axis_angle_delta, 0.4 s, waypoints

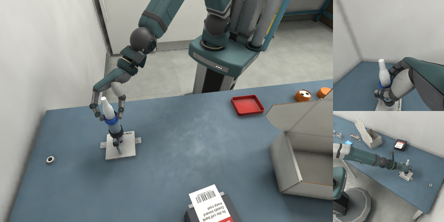R 736 58 160, 48 55 -68, 73 -68 -3, 33, tips 15 22 124, 21 69 125, 4 71 124. Base. Camera 865 390 576, -47 -41 -78, -66 75 0

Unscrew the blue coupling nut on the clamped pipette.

position: 0.3 0.2 0.1; rotation: -0.67 0.46 0.58 25.5; gripper: 1.8; thumb: 0.2 2.3 -0.6; index: 0.0 -1.3 -0.2; middle: 0.0 -0.6 -0.1
